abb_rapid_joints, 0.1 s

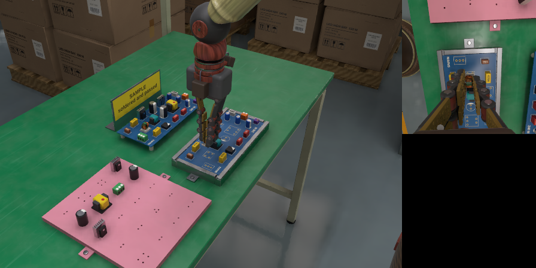R joints -9 31 25 82 0 42 -91, 657 105 97, -1 0 -100, 98 18 -1, 12. Torso joints 246. Camera 169 678 659, 53 -60 -60, -74 -67 1
MoveAbsJ [-9.4,30.9,25.5,81.8,0.3,41.8,-90.9], vmax, fine, tool0;
g_MoveTo 11.8;
Set_torso [246.4];

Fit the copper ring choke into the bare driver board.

MoveAbsJ [-8.5,32.5,26.1,81.1,-0.4,40.0,-91.2], vmax, fine, tool0;
g_MoveTo 8.7;
